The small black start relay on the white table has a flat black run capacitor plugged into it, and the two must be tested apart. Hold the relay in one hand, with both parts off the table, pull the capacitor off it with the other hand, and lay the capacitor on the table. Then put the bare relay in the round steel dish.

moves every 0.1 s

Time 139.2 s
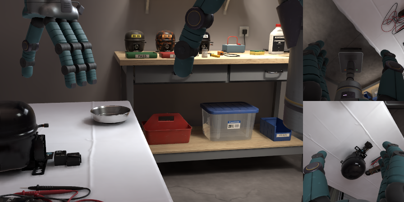C514 R431538480501600500581500442202t500381732i537616735m500616735r463616735e512380514 L538519372501600500419501558202t500620732i537383734m500383734r463383734e623370412

R502498500 L502498500
Ri500504499r500504499
Ri500517493r500517493
R501497501i500528487r500528487
Ri500537478r500537478 L501499501
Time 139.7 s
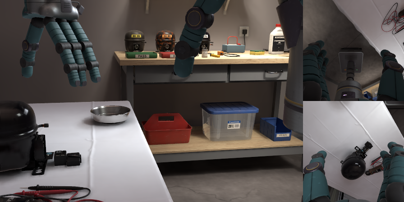C514 R431537480501600500581500442202t500381732i537638726m500616735r463638726e512380514 L539519372501600500419501558202t500620732i537383734m500383734r463383734e623370412

Ri500527482r500527482
Ri500520485r500520485
Ri500511491r500511491 L502498500
hold
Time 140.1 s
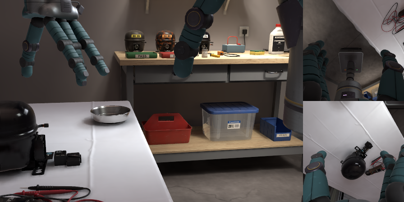C514 R431537480501600500581500442202t500380732i537663708m500616735r463663708e512380514 L538519372501600500419501558202t500620732i537383734m500383734r463383734e623370412

hold
Li500497499r500497499
Li500483493r500483493
Li500472487r500472487
Li500462478r500462478
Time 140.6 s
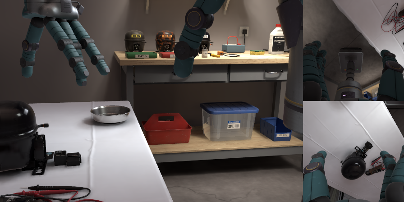C514 R431537480501600500581500442202t500381732i537664706m500616735r463664706e512380514 L538519372501600500419501558202t500620732i537368729m500383734r463368729e623370412

Li500473482r500473482
Li500481486r500481486
Li500490492r500490492
hold
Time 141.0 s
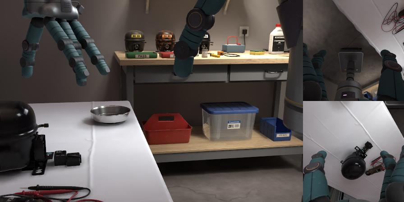C514 R431537480501600500581500442202t500381732i537664706m500616735r463664706e512380514 L538519372501600500419501558202t500620732i537337708m500383734r463338708e623370412

Lt500499500m500501500
R503500499500501500500t500506500m500494500 L499499504501498500500t500494500m500506500
R505503498500503500500t500512500m500489500 L495500510502495499500t500488500m500512500
R507506496500505501500t500511500m500489500 L489502517503491499500t500489500m500512500
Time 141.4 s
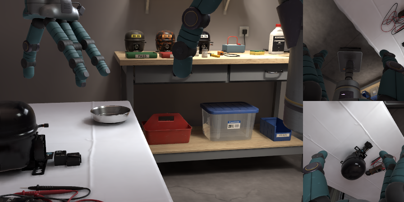C514 R432538479501600500580500440195t500386732i537664706m500610735r463664706e512380513 L537520374502600501417501555196t500614732i537338709m500390735r463338709e621371412

R508508495499507501500t500509499m500489499 L485503523504487498500t500490500m500511500
R510510493499507500500t500507499m500489499 L483503527505486498500t500493500m500511500
R511511493499508500500t500506500m500489500 L482504530506485498500t500494500m500511500
R511511493499508500500t500507500m500488500 L482504529507485499500t500494499m500511499
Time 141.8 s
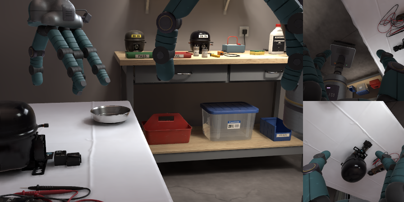C514 R435544476500600499573499431171t500397732i537664706m500596734r463664706e512381511 L530522385504599509407501536170t500603733i537338709m500404735r463338709e614376416

R511512493500508501500t500507500m500487500 L482504529507485499500t500493499m500511500
R512512493500508501500t500508500m500488500 L482504529506485499500t500492499m500512500
R512511492499508501500t500508500m500488500 L482504529506485500500t500492500m500513500
R511511494499508500500t500508500m500488500 L483504529507485501500t500491500m500512500
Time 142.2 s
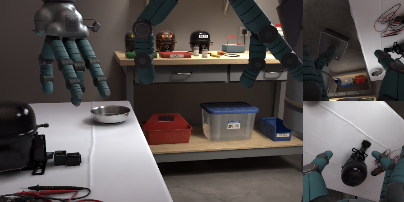C514 R439550473499600498563500422148t500405732i537664706m500581734r463664706e512382507 L521524398503598519401501512147t500594732i537338709m500419734r463338709e608381418

R510511494499508500500t500509500m500488500 L483504529507485501500t500491500m500512500e493514497
R510511492499508500500t500510500m500488500 L482504529507484501500t500491500m500512500
R511512491500508501500t500510499m500488500 L482504529507484502500t500491500m500512500
R508513490500508501500t500510499m500488500 L482503529507485503500t500490500m500512500
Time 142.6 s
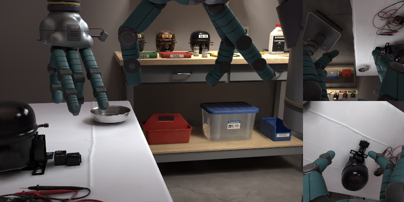C514 R443556470498600498553499415123t500415732i537664706m500566734r463664706e513384503 L513527411497596529401501487123t500585732i537338709m500433734r463338709e606384419

R506514489499508501500t500510500m500488500 L483503529507485503500t500489500m500505500
R503516487499508501500t500511500m500488500 L484503528506486503500t500489500m500505500e492504508
R501518485499507501500t500511500m500488500 L487504525505487502500t500490500e490502514
R499517484500507501500t500510500m500495500 L489502520504490502500t500490500e490502514
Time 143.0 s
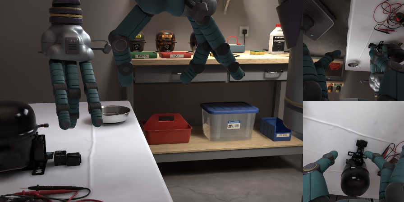C514 R444564464497600497541499409097t500427732i537664706m500552734r463664706e512390497 L505529424488593535406500466104t500573732i537338709m500440734r463338709e603384423

R499517485500507501500t500512500m500495500 L492501515503493502500t500489500e491502512
R499516484499507501500t500512500m500497500 L496500508502496502500t500496500i500498498m500508499r500498498e493503509
R499517484499507501500t500512500 L500499504501498501500t500483498i500502501m500529495r500502502
R499515486499506501500t500512500 Lt500497500i500497497m500499500r500497497
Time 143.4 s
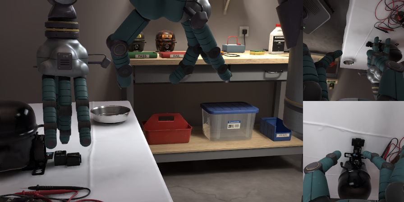C514 R443572457497600497531498405079t500440732i537664706m500547735r463664706e511398490 L502530428483591537409500458085t500564732i537340711m500450733r463339710e601383427

R499512488499505502500t500501500m500498500 Lt500497500i500494494
R499508491499504502500t500510498i500495504m500482496r500495504 L502498500i500496496
R499504494t500503500i500499500m500499500r500499500 Li500494494r500495495
R501502497500501500500t500505500i500501499m500503500r500501499 Lt500501500i500494494
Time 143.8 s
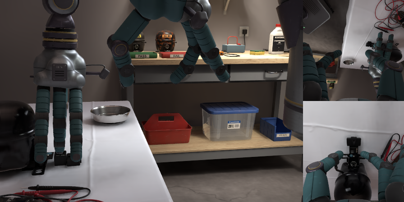C514 R442577453495600497525498403061t500448731i537661709m500537733r463661709e511403486 L502530428483591537409500459089t500560732i537343713m500443734r463339710e601383427

Rt500502501m500510502 Li500493494
R501498500m500505501 Lr500495495
Li500494494
hold
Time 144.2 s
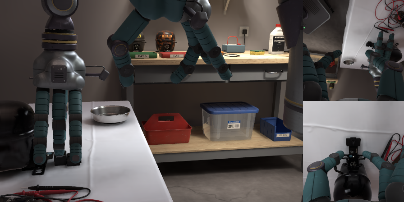C514 R442578453496600497524498403068t500450732i537664706m500547735r463664706e511404486 L502530428483591537409500459090t500561732i537338709m500442734r463340710e601383427

Li500497497r500494495
R502497500 L502497500i500494494
R502496501 L503496501i500494494r500496496
R502495501 Li500494494r500500499
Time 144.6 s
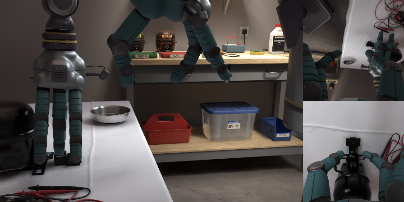C514 R442577453496600497524498403068t500450732i537664706m500547735r463664706e511403486 L503530428483591537409500459090t500561732i537340710m500442734r463335706e602383427

Lr500501501
R502498500 Li500494494
Li500494494
Rt500502500m500498500
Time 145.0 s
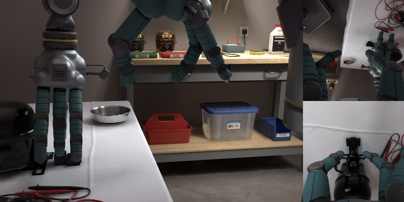C514 R442577453496600497524498403068t500450732i537664706m500547735r463664706e511403486 L503530428483591537409500459090t500561732i537341711m500442734r463335706e602382427

R501501500t500505500m500495500
R500505500500501501500m500495500
R500509500t500505500m500495500
R499511500t500505500m500495500
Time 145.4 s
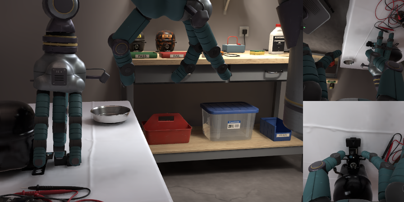C514 R442580452495600497523499403059t500455732i537664706m500542735r463664706e510406485 L503530428483591537409500459090t500561732i537341711m500442734r463336707e602382427

R500510500t500505500m500495500
R501508501t500505500m500495500
R501505501t500505500m500495500
R501503500t500505500m500495500
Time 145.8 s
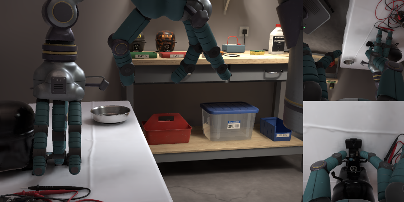C514 R441585453495600498523499403048t500460732i537664706m500536735r463664706e509410485 L503530428483591537409500459090t500561732i537341711m500442734r463336707e602382427

Rt500505500m500495500
R502499500t500505500m500495500
Rt500505500m500495500
Rt500505500m500495500
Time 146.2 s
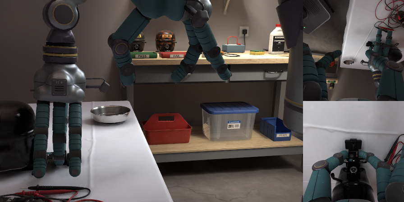C514 R441586452495600497523499403037t500466732i537664706m500531735r463664706e509410485 L503530428483591537409500459090t500561732i537341711m500442734r463336707e602382427

Rt500500501m500499500
Rt500511496i500496503m500482493r500496503
Rt500526490i500490508m500460482r500490508
Rt500540481i500490508m500443468r500490508
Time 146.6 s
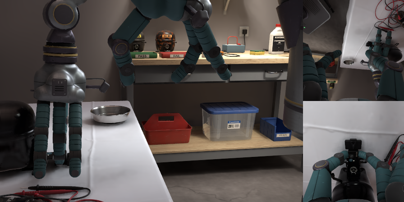C514 R441586453495600497523499403031t500468731i537658711m500528734r463658711e509410485 L503530428483591537409500459090t500561732i537341711m500442734r463336707e602382427

R501497500500501500500i500490508r500490508
R503492501499502499500t500539482i500490507m500443469r500490507
R506486502499502499500i500490507m500443468r500490507
R511478505499504498500i500489507r500489507e504485502
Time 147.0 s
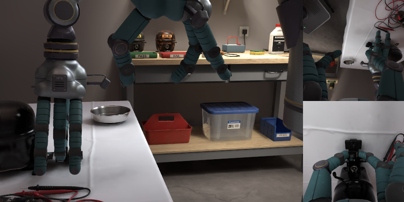C514 R443582453496600496520497402030t500469731i537646720m500528734r463646720e509408486 L503530428483591537409500459090t500561732i537341711m500442734r463336707e602382427

R518471507499506497500i500489507r500489507
R525466512499508496500i500489506r500489506
R532465518499508496500i500489506r500489506
R536466521498508495500i500489506r500489506 L499499504
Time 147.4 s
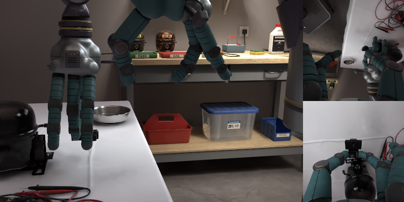C514 R454569459499600494509494401030t500469731i537633727m500528734r463633727e513392490 L503530428483591537409500459090t500561732i537341711m500442734r463336707e602383427

R537468523498509495500 L496501509
R531474524498511493500i500493504r500493504 L492503515e488510511
R524481523498514491500 L490505518e485510518
R515488521498516490500 L488506520e484511519
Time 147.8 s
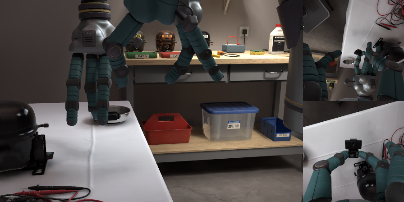C514 R467559468505599489490490401030t500469731i537625732m500528734r463625732e517378501 L499532435484591537409501459090t500561732i537341711m500442734r463336707e598385432

R509492517497516491500 L487506522
R506495515497516491500 L488505521
R504496514497516491500 L489506522
R502497514496516492500 L488506522e486514514
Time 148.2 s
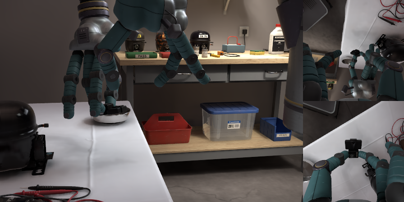C514 R469558474513598482465488407030t500469731i537625732m500528734r463625732e514378510 L493536444484591537409501459090t500561732i537341711m500442734r463336707e593388438

R501498514496516492500 L487506522e485514521
R501499514496516492500 L487506522e485515520
R500500513496515493500 L487506523e488514517
R500500513496515493500 L488505521
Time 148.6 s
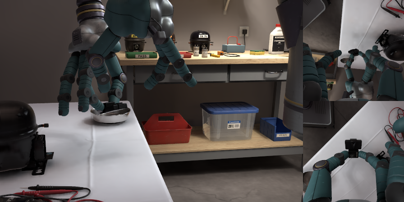C514 R468558479518595473442488419030t500469731i537625732m500528734r463625732e511380519 L486539454484592537409501459090t500561732i537341711m500442734r463336707e588392447

R500500512496516493500 L488506522
R499501512496516493500 L487506522
R499501512496516493500 L487505522
R499501513496516493500e491514514 L488506522e489518515
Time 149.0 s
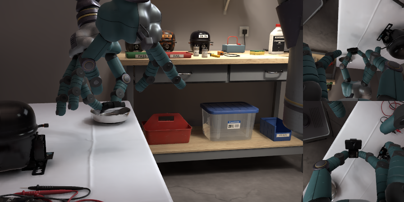C514 R468559484521591463423492436030t500469731i537625732m500528734r463625732e508384527 L480542463484592537409501459090t500561732i537341711m500442734r463336707e584398453

R499501512496516493500 L488506522e488519519
R499501511497514494500 L489505520e489518519
R500501510497512495500 L490504518e492516514
R500500507497510496500 L493503514e493515508
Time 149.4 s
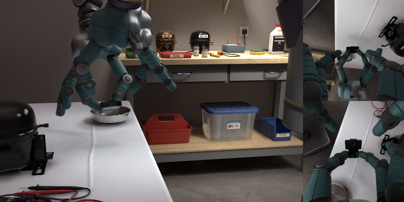C514 R467560488520587455411497454030t500469731i537625732m500528734r463625732e506387532 L475546471484592537409501459090t500561732i537341711m500442734r463336707e581403460

R501499506498508497500 L495502510e495513504
R501498503499504498500 L498499505e497508503
L501499502
hold
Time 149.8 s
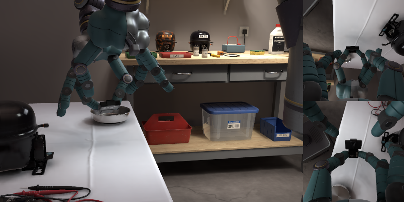C514 R467561489520586453409499459030t500469731i537625732m500528734r463625732e505388535 L473546473483592537409500459090t500561732i537341711m500442734r463336707e580405462

hold
L502502503501500500500t500498500i500495495m500501500
L502506506t500495500m500505500
L501512508
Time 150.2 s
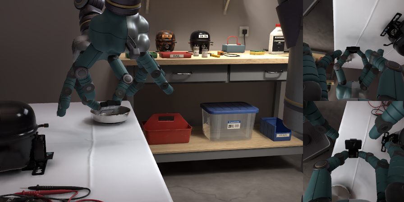C514 R467561489520586453409499459030t500469731i537625732m500528734r463625732e505388535 L474549475484591537409501459086t500558732i537342712m500444734r463336707e579406462

L500514509500499500500t500495500m500505500
L500515509t500495500m500505500
L499513507500499500500t500495500m500505500
L500509505t500495500m500505500
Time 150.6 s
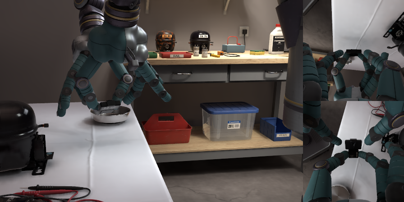C514 R467561489520586453409499459030t500469731i537625732m500528734r463625732e505388535 L473556478484591537409502458075t500553732i537342712m500450734r463336707e578412464

L501506503t500495500m500505500
L500501502t500495500m500505500
L501499501t500495500m500505500
Lt500495500m500505500
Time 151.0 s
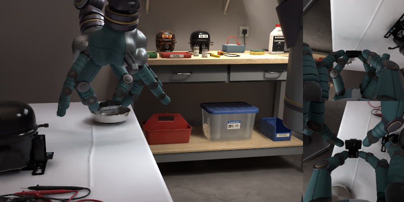C514 R467561489520586453409499459030t500469731i537625732m500528734r463625732e505388535 L472557479484591537409501458064t500548732i537342712m500456734r463336707e577413464

Lt500495500m500505500
Lt500495500m500505500
Lt500495500m500504500
Lt500499500m500501500
Lt500485496i500497497m500523493r500503502
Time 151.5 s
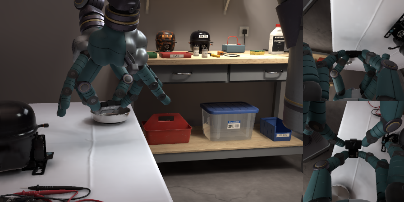C514 R467561489520586453409499458030t500469731i537625732m500528733r463625732e505388535 L472557479484591537409501458057t500544732i537342712m500459735r463336707e577413464

Lt500470489i500501501m500545482r500507506
R501498500500501500500 Lt500458483i500506505m500559471r500510508
Li500508506m500558472r500510508
Lt500459484i500509507m500559472r500510508
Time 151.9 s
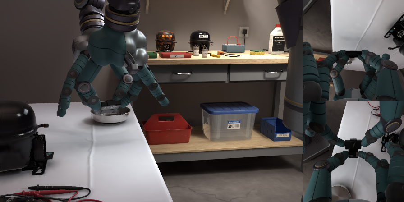C514 R467561489520586453409499459030t500469731i537625732m500528733r463625732e505388535 L472557479484591537409501458052t500542731i537349718m500461734r463345715e577413464

L504496497i500507505r500510507
L505493495i500504502r500511507
L506491491r500511507
L507489489i500504502r500511507
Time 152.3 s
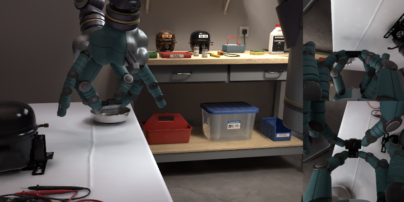C514 R467560488520585452409499459030t500469731i537625732m500528733r463625732e505388535 L473556478484591537409501458052t500542731i537358724m500461734r463358723e578412463

L508488486i500508505r500511506
L509486483i500509505r500509505
L510484480
L510482478i500504502m500559471r500506503
